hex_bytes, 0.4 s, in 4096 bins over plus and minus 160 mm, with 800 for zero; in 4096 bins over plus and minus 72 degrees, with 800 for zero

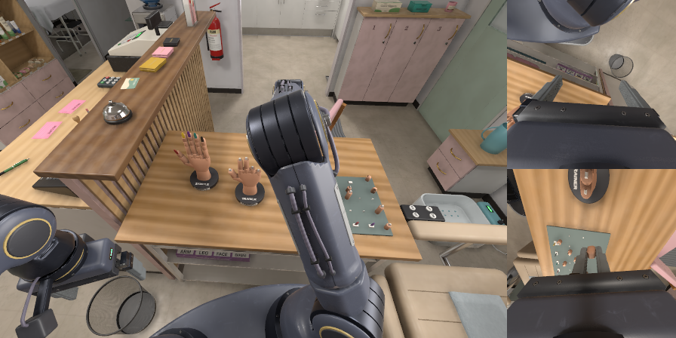R 110 521 516, 9 100 1, -16 0 99, 16. L -274 446 103, 0 100 0, -96 0 -27, 110. Camera 737, 0 76 65, 100 0 0

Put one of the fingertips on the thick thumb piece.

D038985FC8246E38C8FFF7FF805801800800800000
